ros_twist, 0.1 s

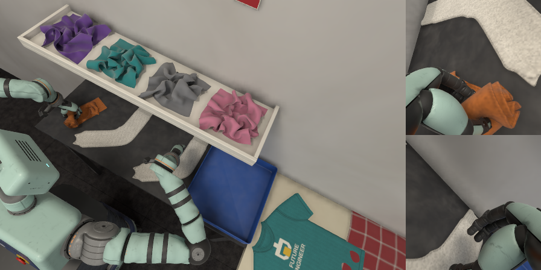R 524 -279 901, 8 0 -100, 100 0 8, 43, tips 13 12 104, 18 67 105, 3 68 105. L 467 250 848, -24 22 -94, -71 62 33, 17, tips 13 -26 104, 17 -54 105, 3 -57 105. Base. Camera 230 -444 1776, 45 12 -89, 46 -88 12

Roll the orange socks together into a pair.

right_twist: {linear: {x: 0.000, y: 0.000, z: 0.000}, angular: {x: 0.00, y: 0.00, z: 0.00}}
right_gripper: {position: 0.043}
right_thumb: {thumb_x: 0.000, thumb_y: 0.000, thumb_z: 0.000}
right_index: {index_x: 0.000, index_y: 0.000, index_z: 0.000}
right_middle: {middle_x: 0.000, middle_y: 0.000, middle_z: 0.000}
left_twist: {linear: {x: 0.009, y: -0.007, z: 0.009}, angular: {x: 0.44, y: 0.50, z: 0.16}}
left_gripper: {position: 0.013}
left_thumb: {thumb_x: 0.000, thumb_y: 0.000, thumb_z: 0.000}
left_index: {index_x: 0.000, index_y: 0.000, index_z: 0.000}
left_middle: {middle_x: 0.000, middle_y: 0.000, middle_z: 0.000}
cmd_vel: {linear: {x: 0.000, y: 0.000}, angular: {z: 0.00}}
